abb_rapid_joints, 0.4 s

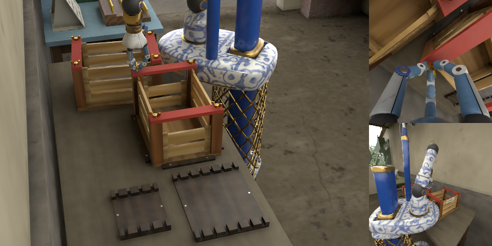R joints -46 24 38 110 -19 52 -59, 155 408 1012, 0 0 -100, -88 47 0, 11, tips 0 -11 146, 13 8 146, -12 8 146. Torso joints 579. Base. Camera -690 1838 1953, 33 -73 -59, -91 -41 0
MoveAbsJ [-45.9,23.7,37.8,110.5,-18.6,51.9,-59.0], vmax, fine, tool0;
g_MoveTo 10.6;
Set_thumb [0.0,-10.8,146.4];
Set_index [13.1,7.8,146.2];
Set_middle [-11.6,7.5,146.2];
Set_torso [579.3];
Set_base [0.0,0.0,0.0];

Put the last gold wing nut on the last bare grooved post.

MoveAbsJ [-46.3,24.3,37.5,110.2,-19.0,51.7,-58.6], vmax, fine, tool0;
g_MoveTo 0.0;
Set_thumb [-1.0,-4.9,143.7];
Set_index [0.1,2.7,140.2];
Set_middle [-0.4,3.7,140.2];
Set_base [0.1,0.0,0.0];
